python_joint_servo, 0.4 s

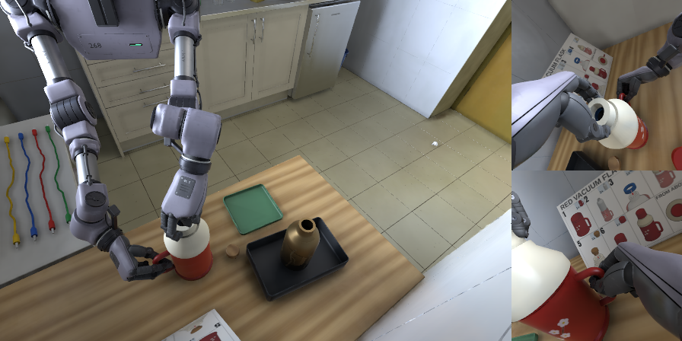R joints 49 -18 35 51 -36 5, 712 116 87, 3 91 -42, 100 -4 0, 0, tips 16 46 123, 21 53 126, 5 43 123, -12 43 56, -28 41 51. L joints 51 -5 78 13 -95 -24, 679 176 227, 0 1 -100, -85 53 0, 49, tips 16 -15 124, 23 -79 125, 5 -79 125, -12 -42 57, -28 -39 52. Torso joints 380. Base. Camera 1031 241 776, -65 18 -74, 19 98 7
right.servo_j([0.847, -0.312, 0.610, 0.886, -0.627, 0.079])
right.gripper.move(0.000)
right.move_thumb(0.016, 0.046, 0.123)
right.move_index(0.021, 0.053, 0.126)
right.move_middle(0.005, 0.043, 0.123)
right.move_ring(-0.012, 0.043, 0.056)
right.move_little(-0.028, 0.041, 0.051)
left.servo_j([0.884, -0.093, 1.355, 0.225, -1.660, -0.418])
left.gripper.move(0.049)
left.move_thumb(0.016, -0.015, 0.124)
left.move_index(0.023, -0.079, 0.125)
left.move_middle(0.005, -0.079, 0.125)
left.move_ring(-0.012, -0.042, 0.057)
left.move_little(-0.028, -0.039, 0.052)
torso.move(0.380)
base.move(0.000, 0.000, 0.000)

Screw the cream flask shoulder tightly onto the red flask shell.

right.servo_j([0.848, -0.311, 0.610, 0.888, -0.629, 0.078])
right.move_thumb(0.020, 0.070, 0.111)
right.move_index(0.019, 0.033, 0.117)
right.move_middle(0.005, 0.034, 0.117)
right.move_ring(-0.012, 0.042, 0.056)
left.servo_j([0.986, -0.012, 1.189, 0.521, -1.747, -0.765])
left.gripper.move(0.036)
left.move_thumb(0.016, -0.016, 0.124)
left.move_index(0.023, -0.078, 0.125)
left.move_little(-0.027, -0.039, 0.052)
